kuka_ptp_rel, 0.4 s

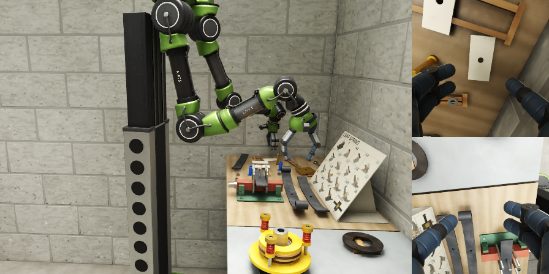R joints 2 5 117 7 -85 170, 518 -225 1119, -6 -1 -100, -98 -17 6, 55, tips 0 -36 146, 12 36 147, -12 35 147. L joints 44 18 66 -39 -72 -103, 408 627 933, 0 0 -100, -38 93 0, 59, tips 0 39 146, 12 -38 147, -12 -37 147. Torso joints 830. Base. Camera 451 -1339 1435, -22 95 -23, 97 22 1

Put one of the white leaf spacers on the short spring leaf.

R: GRIP(54.3)
L: PTP_REL {A1 0.01, A2 -0.03, A3 0.05, A4 0.01, A5 -0.01, A6 -0.02}
L: GRIP(100.7)
L: SET_thumb({thumb_x 0.0, thumb_y 23.9, thumb_z 2.4})
L: SET_index({index_x 0.0, index_y -23.2, index_z 2.3})
L: SET_middle({middle_x 0.0, middle_y -23.7, middle_z 2.3})
